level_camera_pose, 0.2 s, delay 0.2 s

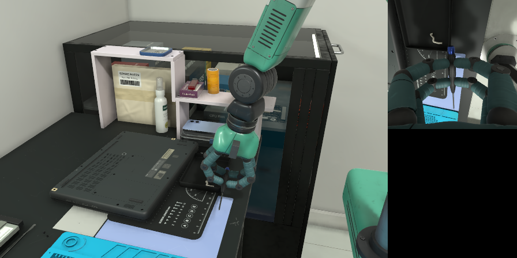R 70 445 639, -16 98 10, 96 18 -20, 5, tips 18 -11 130, 18 10 130, -18 10 130, -18 -11 130. Camera 1280, 0 44 90, 100 0 0
R517611410484598510596518480005t500500500i500500500m500500500r500500500

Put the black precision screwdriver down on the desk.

R525622403499600500596500473000t500509495i500480483m500479483r500519489
